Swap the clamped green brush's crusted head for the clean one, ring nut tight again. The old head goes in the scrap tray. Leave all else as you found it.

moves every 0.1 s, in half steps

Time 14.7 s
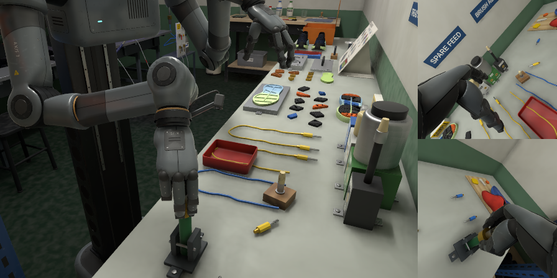C527 R490588359500600500519500402027t516525623i525568625m506569624r487540562e404564411 L538545453501600499424501565096t517513622i529394623m506393625r487459567e505560532

R497502500503394500500t504532488i499482495m500484494r500500497e408482459
R499502499501386499500t505536486i498480494m500482493r500500497
R497502497501386499500
R497502497501386499500r500501498
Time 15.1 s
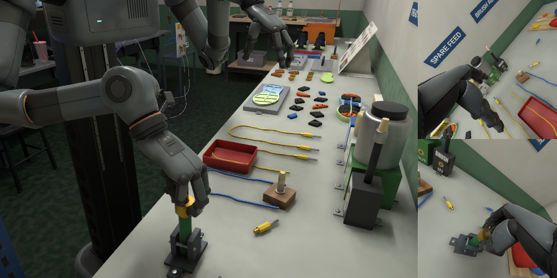C527 R490588360500600500586500449027t517525623i525567625m506568624r487540559e386558401 L538545453501600499424501565096t517513622i529394623m506393625r487459567e505560532

R496502496503386500500
R497502495503386500500
R497502495503388500500r500501499e526442435
R498502493503388500500
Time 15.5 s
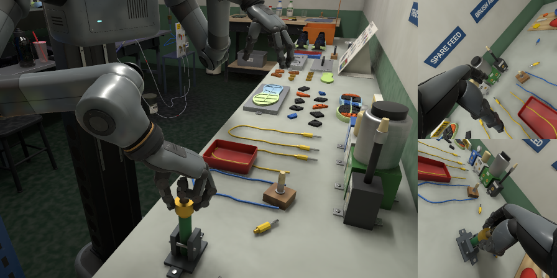C527 R490588360500600499595501531027t517525623i525567625m506568624r487541557e384544385 L538545453501600499424501565096t517513622i529394623m506393625r487459567e505560532

R498502493503386500500
R500500494503384500500t503536486r500501499
R501500496501384501500
R501500496500386500500
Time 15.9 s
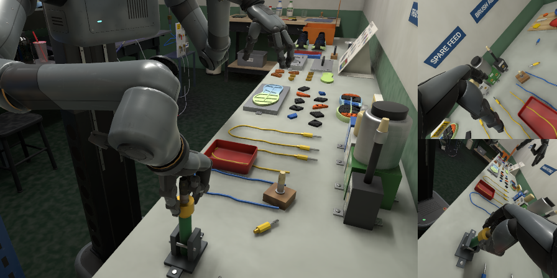C527 R489588360500600500548500588027t517525623i525567625m506568624r486542557e403536378 L538545453501600499424501565096t517513622i529394623m506393625r487459567e505560532

R501500496500386500500
R501498496501384501500e611448502
R503498497500392503500e595436499
R503498497500432503500
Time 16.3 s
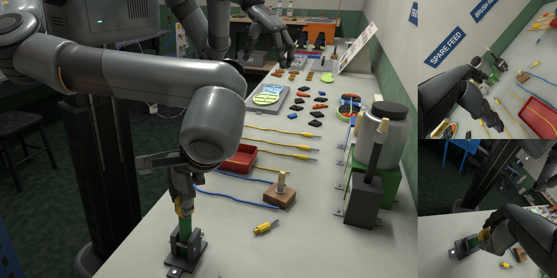C527 R490588360500600500461500592027t517525623i525568625m506569624r486543556e425525377 L538545452501600499424501565096t517513622i529394623m506393625r487459567e505560532

hold
hold
R501498499
hold
L501500501
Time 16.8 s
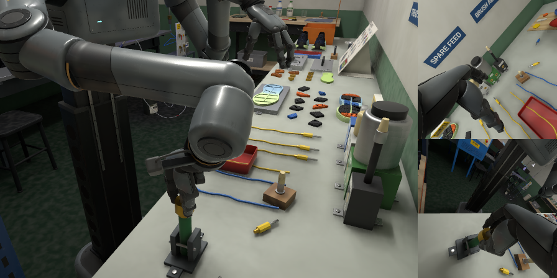C527 R490588360500600501457499590027t516525623i525567625m506569625r486543556e428524377 L538545452501600499424501565096t517513622i529394623m506393625r487459567e505560532

Re501512508
hold
Re502510507
R500498500
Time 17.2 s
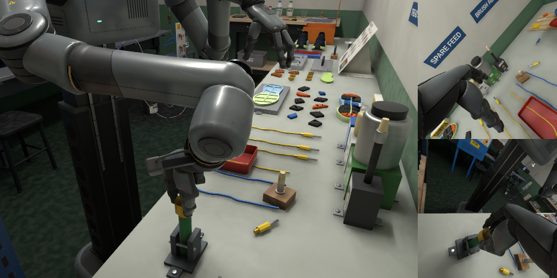C527 R490588359500600500457500590027t516525623i525568625m506569625r486543556e428526379 L538545453501600499424501565096t517513622i529394623m506393625r487459567e505560532

hold
Rt504534487i499481494
Rt503527491i499485495m500486494
Rt503525492i499486496m500487495
R503498500t501511498i500494499m500494499
R504500501t500499500i500501500m500500501
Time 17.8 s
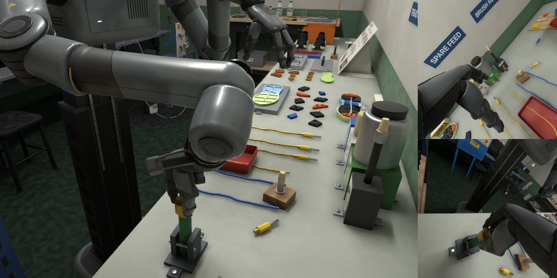C527 R490588360500600500457500590028t516525623i525568625m506569625r486543556e428526379 L538545453501600499424501565096t517513622i529394623m506393625r487459567e505560532

R506500502499504499500m500501500e500492494
R504500501499514499500t500499500i500501500m500501500e494492489
R503500500500536497500t499499500i500501500m500502499 L501502499
R500502500500564494500t500496499i500504499m500504499r500500501
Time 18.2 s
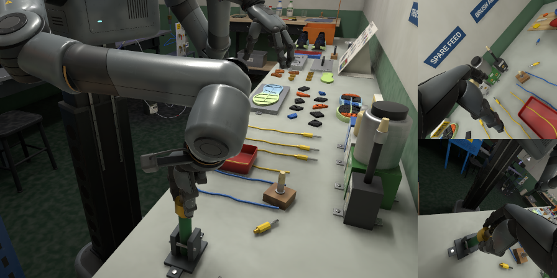C527 R490588360500600500465500594032t517522624i526571626m506571625r486543556e425525377 L538545453501600499424501565096t517513622i529394623m506393625r487459567e505560532

R497502500499586492500t500493500i501508499m500507500r500499505
R496500502501598490500t500495500m500505500
R496500502501604490500t500497500i500503500m500502500r500499505 L497498500
R497500503504606490500r500499505
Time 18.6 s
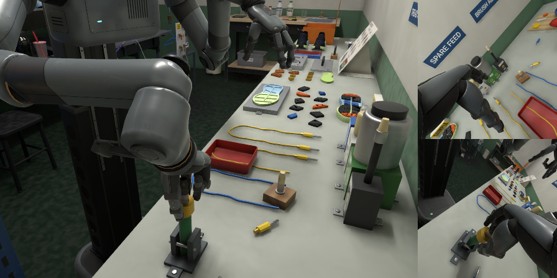C527 R490588360505600497538501592044t516517623i526578625m506577625r487541561e403532375 L538545452501600499424501565096t517513622i529394623m506393625r487459567e505560532

R499500501505608488500i500498500r500499505
R499502501505608488500t501500500
R499502501508606491500
R497500503509604492500e431538548
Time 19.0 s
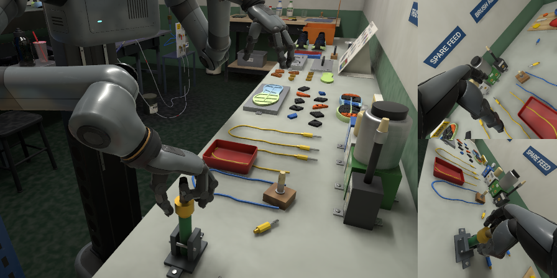C527 R490588360509600495589494545044t517516623i526577625m506577625r487540566e381537381 L538545452501600499424501565096t517513622i529394623m506393625r487459567e505560532

R500500503509604492500
R503500505508606494500e486580579
R504500504508606497500
R503500503508606499500
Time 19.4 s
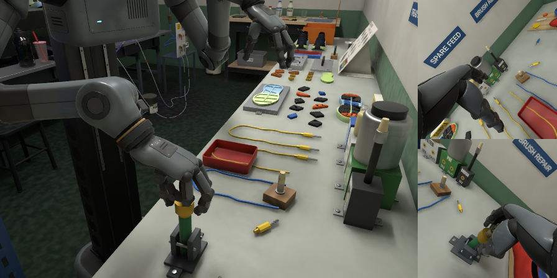C527 R490588360510599497591490459044t517516623i526577625m506577625r487540566e377552396 L538545452501600499424501565096t517513622i529394623m506393625r487459567e505560532

R503500500509608502500
R503500500509608505500
R503500500507608507500
R503500500506606508500
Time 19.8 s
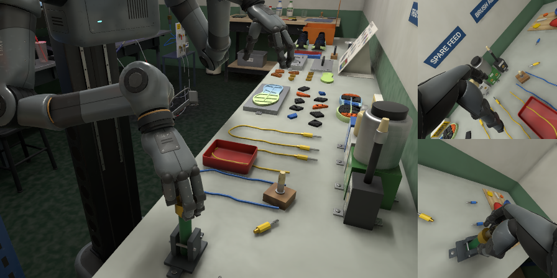C527 R490588359506600499534497406044t517516623i526577625m506577625r487540566e395564410 L538545453501600499424501565096t517513622i529394623m506393625r487459567e505560532

R503500500505606510500e615498522
R501498501502604510500e611484508
R501496501499572507500
R500498503499530504500
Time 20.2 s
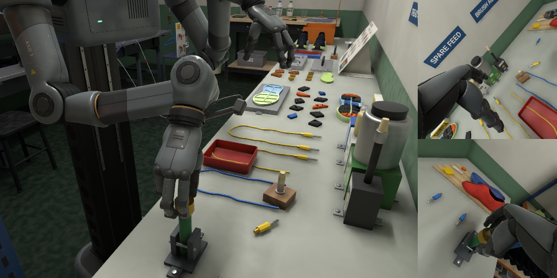C527 R490588359501600500466500406044t517516623i526577625m506577625r487540566e416563414 L538546453501600499424501565096t517513622i529394623m506393625r487459567e505560532

hold
hold
Rt500502500i500498500m500498500
Rt500507500i499493500m500493500
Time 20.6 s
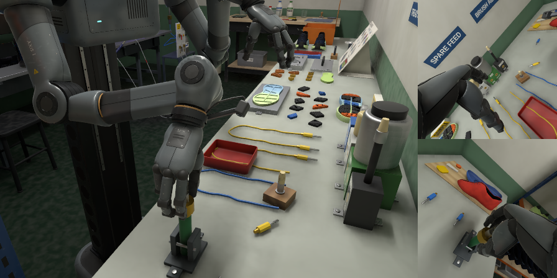C527 R490588360500600500463500407043t517517623i526576625m506576625r487540566e417562414 L538545453501600499424501565096t517513622i529394623m506393625r487459567e505560532

Rt500512500i499488500m500488500
R500500500500496500500t500511500i499488500m500488500
R499500501500486500500t500507500i500499499m500499499
R499500504501470499500t501510497i500495498m500495497r500500499
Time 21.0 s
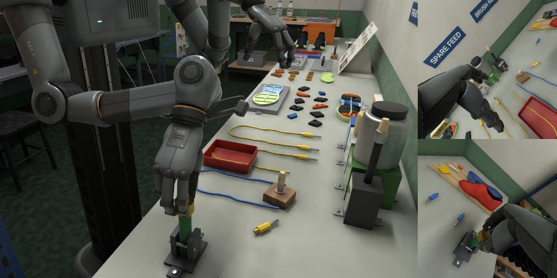C527 R490588359500600500467500405029t517524624i525569625m506569626r487540566e416563414 L538545452501600499424501565096t517513622i529394623m506393625r487459567e505560532

R500500503503434500500t502524492i499488496m500488494r500500497 L500500503
R501498501501402501500t503532487i498481494m500482492e407502469
R501496501501390499500m500483493r500500497
R500496500501388499500t503532487i498480494m500481493r500500497
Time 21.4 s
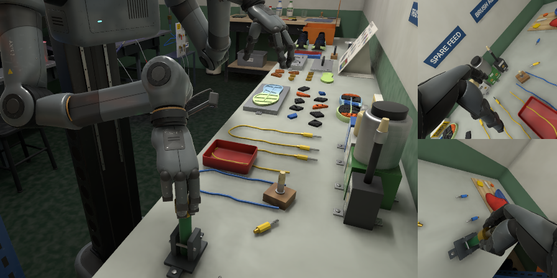C527 R490588360499600500530501405026t517526623i525568624m506569624r487541563e399563408 L538545453501600499424501565096t517513622i529394623m506393625r487459567e505560532

R500496500501386499500e413466447
R501496501501386499500r500500497
R500498500501388499500
R501498499503388500500t505534487i499483495r500501497
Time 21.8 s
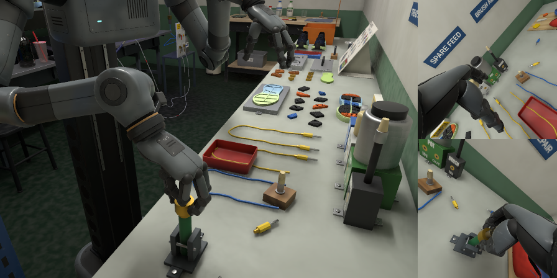C527 R490588360499600500587500451026t516525623i525567624m506568624r487541560e383554396 L538545452501600499424501565096t517513622i529394623m506393625r487459567e505560532

R501498499503388500500e501436429
R501496499503388500500
R503496497503388500500r500501498
R503496497503388500500
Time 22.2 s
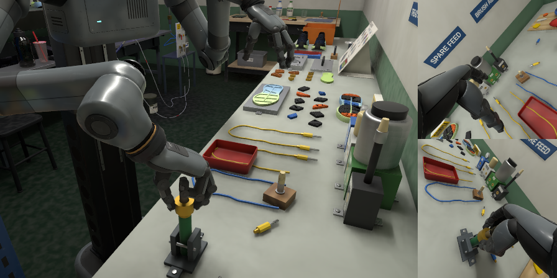C527 R490588360499600499591501542026t517525623i525567625m506567624r487542558e388541382 L538545453501600499424501565096t517513622i529394623m506393625r487459567e505560532

R503496497503386500500 L500500500
R503496497503386500500
R504496498501386501500
R504494498500386500500
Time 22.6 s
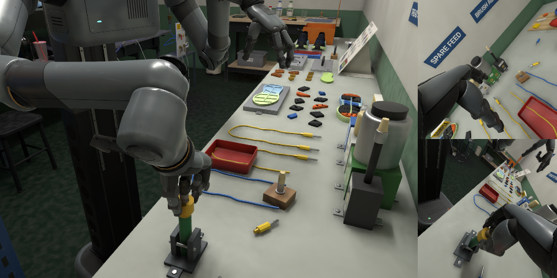C527 R490588360501600500538500592026t518525623i525567625m506568624r486542556e410533377 L538545453501600499424501565096t517513622i529394623m506393625r487459567e505560532

R506494500500384500500e609450503
R504494498500392503500e595434501
R504492498500434503500
R504492498499476501500
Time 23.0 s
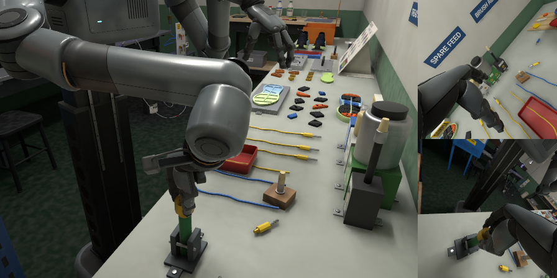C527 R490588360500600501459499591026t518526623i525568625m506568625r486542556e427523377 L538545453501600499424501565096t517513622i529394623m506393625r487459567e505560532

R503494500i498481494r500501500 L500500500
hold
hold
hold
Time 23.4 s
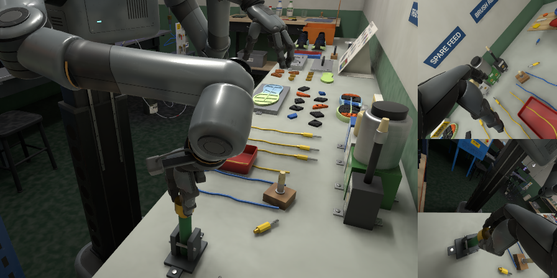C527 R490588360501600501457500590026t518526623i525568625m506568625r486543556e427523377 L538545452501600499424501565096t517513622i529394623m506393625r487459567e505560532

Re505514510
Re507526517
hold
hold
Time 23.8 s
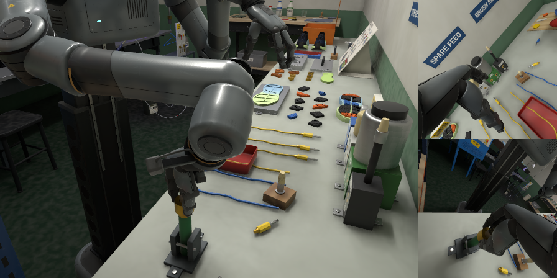C527 R490588360501600501457500590026t518526623i525568625m506568625r486543556e428526379 L538545452501600499424501565096t517513622i529394623m506393625r487459567e505560532

hold
R501496501t501523493i499487496m500488496
R501500501t500505499i500497499m500497499
R501500501499506501500t500499500i500501500m500501500
R501500501499518501500t500499500i500501500m500501500e490494491
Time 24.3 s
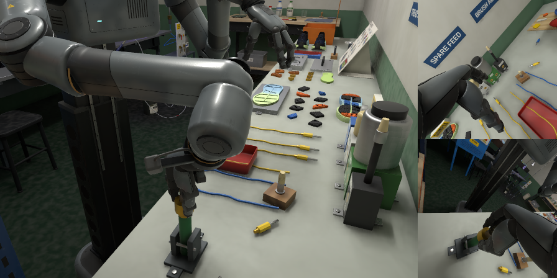C527 R490588360501600500460500592030t518523624i526570625m506570625r486543556e427527379 L538545453501600499424501565096t517513622i529394623m506393625r487459567e505560532

R501500501499544501500t500499500i500502500m500502500e468488479
R501500501497568500500t500499500i500502500m500502500
R499502501497588497500t500494500i501505500m500506500r500499502
R496502502497602495500t499492500i501506500m500506500r500499505
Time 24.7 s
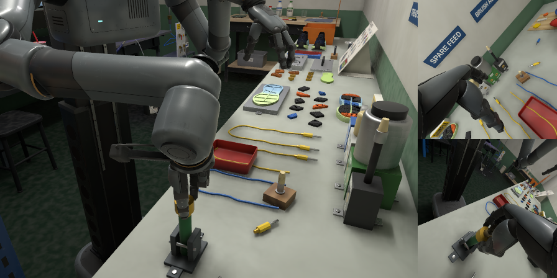C527 R491588360501600498513502599038t518520624i526574625m506574625r486543557e416527375 L538546452501600499424501565096t517513622i529394623m506393625r487459567e505560532

R494500500498606493500i500504500r500499505
R494500500498608493500t499498500r500499505
R497500500500608492500r500499505
R499502501500606492500t500502500r500499504
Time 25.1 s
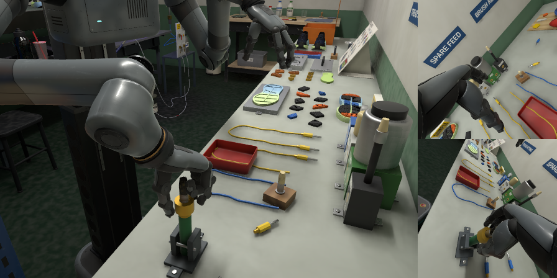C527 R490588360504600495581500559045t517516624i526577625m506577625r487541564e391533376 L538545452501600499424501565096t517513622i529394623m506393625r487459567e505560532

R499502501501606493500r500499503e417528533
R500500503502606491500t500501500r500499502
R500500503502606491500e460562558
R503500503504606493500
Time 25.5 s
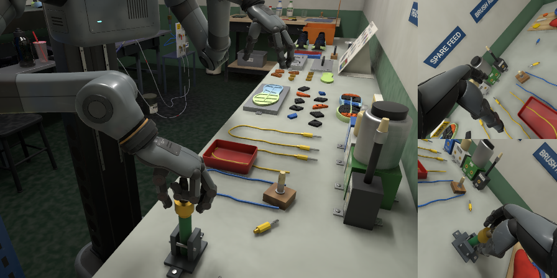C527 R490588360504600495599495485043t517517624i526577625m506577625r487540567e377541385 L538545452501600499424501565096t517513622i529394623m506393625r487459567e505560532

R504500501504608496500 L501500501
R503498500503608497500 L501500501
R500500497504608498500
R498500496504608501500 L500500500
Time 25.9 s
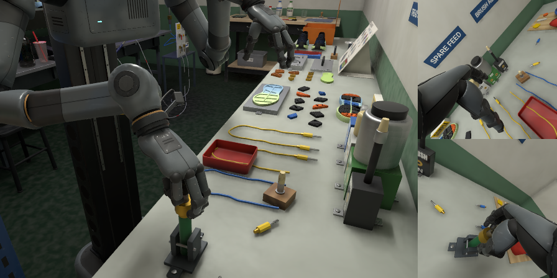C527 R490588360504600497558496419043t517517624i526577625m506577625r487540567e385557400 L538545453501600499424501565096t517513622i529394623m506393625r487459567e505560532

R500498497503610503500
R500498497503610503500
R501500499503608503500e613508536
R500500500502602504500e603492519
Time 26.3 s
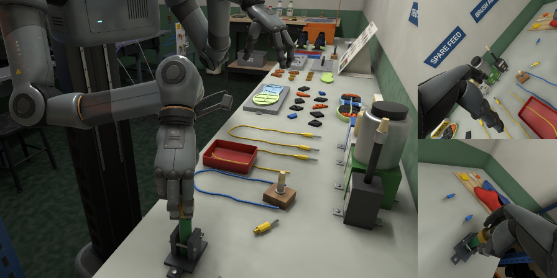C527 R490588360502600500483500401043t517517624i526577625m506577625r487540567e406563409 L538545453501600499424501565096t517513622i529394623m506393625r487459567e505560532

R499498501500564506500
R497498500499524504500
hold
hold
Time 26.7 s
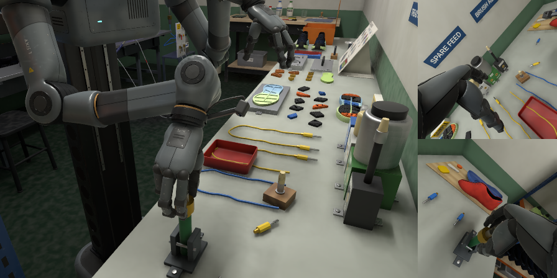C527 R490588360500600500464500407043t517517624i526577625m506577625r487540567e415561410 L538545453501600499424501565096t517513622i529394623m506393625r487459567e505560532

hold
hold
R501500501
R501500501
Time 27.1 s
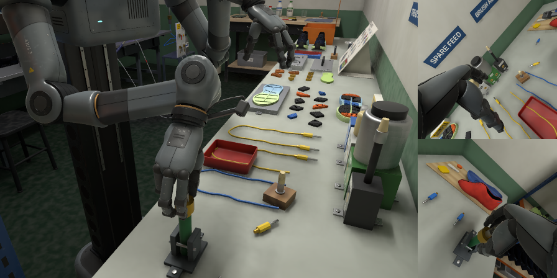C527 R490588360500600500464500407043t517517624i526577625m506577625r487540567e415561410 L538545453501600499424501565096t517513622i529394623m506393625r487459567e505560532

hold
hold
Rt500506500i499493500m500493500
Rt500511500i499488500m500488500
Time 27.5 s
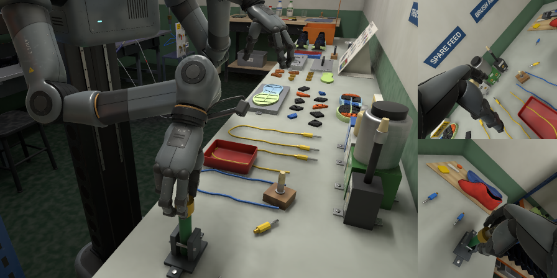C527 R490588360500600500464500407037t517519624i526573625m506574625r487540567e415561410 L538545453501600499424501565096t517513622i529394623m506393625r487459567e505560532

Rt500512500i499487500m500487500
R500500500501498499500t500505500i500497499m500498499
R500500503501486499500t501511497i499492497m500494496r500500499
R502500504500468500500t502525491i499486495m500488494r500500497
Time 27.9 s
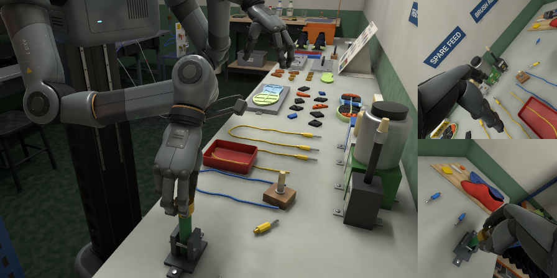C527 R490588360500600500471500404029t517525624i526570625m506570625r487540566e414562410 L538545452501600499424501565096t517513622i529394623m506393625r487459567e505560532

R501498501500434500500t503533487i498480494m500483493e435500474
R501498501503404500500r500500497
R499496501503390500500t504533487i498479494m500481493r500500497
R499496501501388499500t505533487i498480494r500500497e402472453
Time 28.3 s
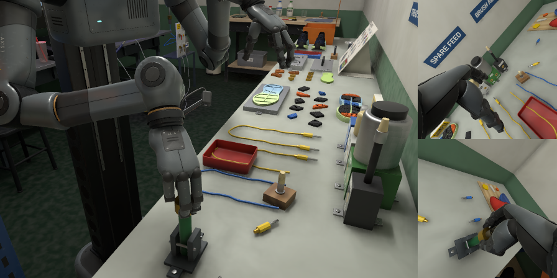C527 R490588360499600500541501409027t516525623i525568625m506569625r487540562e397561404 L538545452501600499424501565096t517513622i529394623m506393625r487459567e505560532

R500496500501388499500r500500497
R500496500501388499500
R500496500501388499500t505534486r500501497
R501496499503388500500
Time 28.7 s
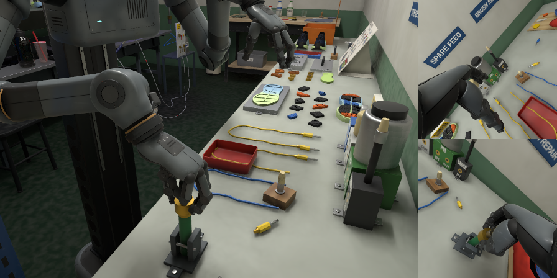C527 R490588360499600499596501471027t517525623i525568625m506568625r487541559e381550392 L538545452501600499424501565096t517513622i529394623m506393625r487459567e505560532

R501496499503388500500
R503496497503388500500r500501498e532444446
R503496497503388500500
R503496497503388500500
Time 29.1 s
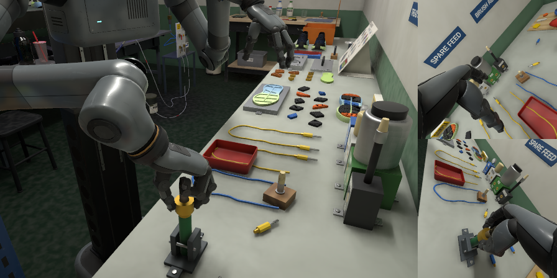C527 R490588360499600499586501552027t518524623i525567625m506567624r487542557e387537379 L538545453501600499424501565096t517513622i529394623m506393625r487459567e505560532

R503494497503386500500
R504494498503386500500
R504494498501386501500
R503494500500386500500
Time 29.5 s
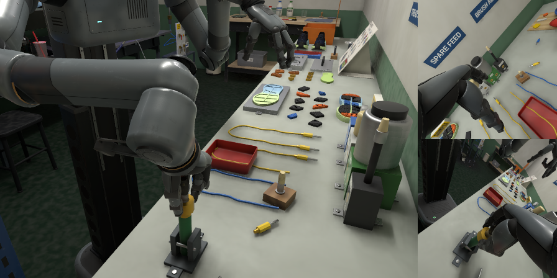C527 R490588360501600500518500598026t519525623i525568625m506567624r487542556e409531376 L538545452501600499424501565096t517513622i529394623m506393625r487459567e505560532

R503494500500384500500t501535486m500485493r500501500
R503492500499392501500e598450507
R503492500500434503500e557456502
R503492500500476503500
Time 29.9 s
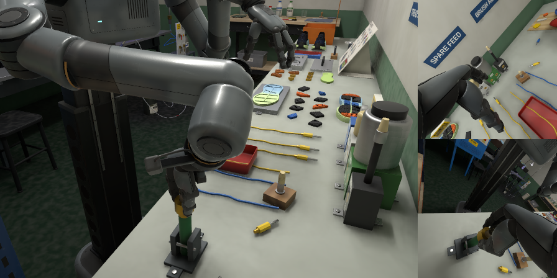C527 R490588360501600501458499591027t519525623i525569625m506568624r486543556e427523377 L538546452501600499424501565096t517513622i529394623m506393625r487459567e505560532

hold
hold
hold
Re500506506
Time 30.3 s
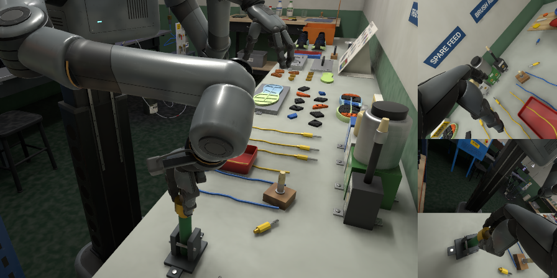C527 R490588360500600501457499590027t518525623i525569625m506568625r486543556e428523377 L538545452501600499424501565096t517513622i529394623m506393625r487459567e505560532

Re503520511
Rt501534486m500483493e507526517
hold
hold
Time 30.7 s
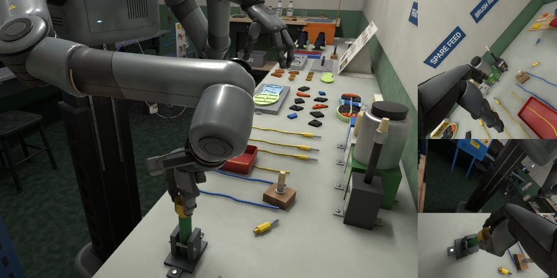C527 R490588360500600501457499590027t517525623i525569625m506568625r486543556e428527379 L538545452501600499424501565096t517513622i529394623m506393625r487459567e505560532

hold
R504496504t501523493i499487496m500489496
R504498504t500506499i500497499m500497499
R503498503499506501500t500499500i500501500m500501500
R504498501499518501500t500499500i500501500m500501500e490494494
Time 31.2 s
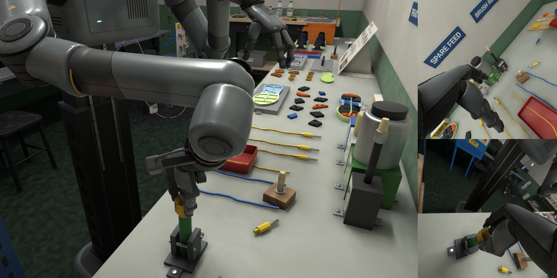C527 R490588360500600501460499592030t517523623i526571625m506569625r486543556e428527379 L538545452501600499424501565096t517513622i529394623m506393625r487459567e505560532

R501498501497542500500t500499500i500501500m500502500e463490478
R500500500497568497500t500498500i500502500m500502500
R494502500500590494500t500494500i501506500m500507500r500499502
R494502500501602493500t500493500i501507499r500498506
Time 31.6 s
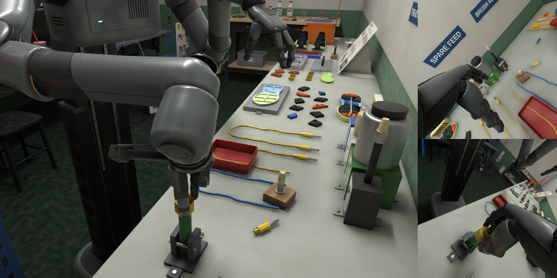C527 R491588360503600498514501599039t517519623i526575625m506574625r487542557e415528375 L538546453501600499424501565096t517513622i529394623m506393625r487459567e505560532

R494500500502608494500t500495500i500504499r500497507
R496500502502610494500t500498500r500498506
R497502500504608493500t500501500i500499500r500500505
R497502500504608493500t500501500
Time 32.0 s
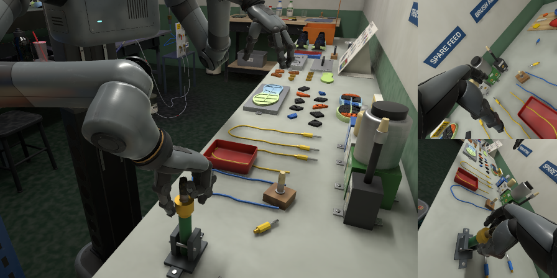C527 R490588360506600497575498567044t517516623i526577624m506577625r487540565e391534377 L538545453501600499424501565096t517513622i529394623m506393625r487459567e505560532

R497502500505606494500
R499500501507604495500r500500501e437536543
R500500503507604495500
R502500504505606497500
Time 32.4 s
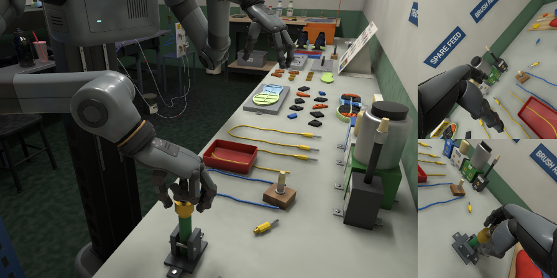C527 R490588360507600498599493485043t517517623i526577625m506577625r487540567e377542386 L538545452501600499424501565096t517513622i529394623m506393625r487459567e505560532

R503500503504608498500e519586578
R503500500504610501500
R501500499506610502500
R500500497504610504500
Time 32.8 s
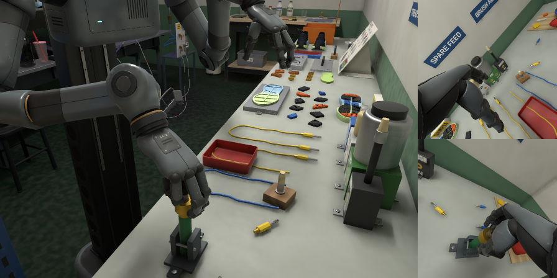C527 R490588360505600499557496418043t517517623i526577625m506577625r487540567e385558401 L538545453501600499424501565096t517513622i529394623m506393625r487459567e505560532

R500500497503610505500
R501500499502610507500e611518537
R500498500502610507500
R500498500500606506500e609490519
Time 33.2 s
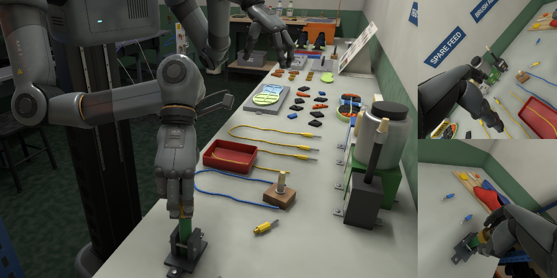C527 R490588360502600500491501400043t517517623i526577625m506577625r487540567e407563410 L538545453501600499424501565096t517513622i529394623m506393625r487459567e505560532

R499498501499570504500
R499498501499528504500
hold
hold
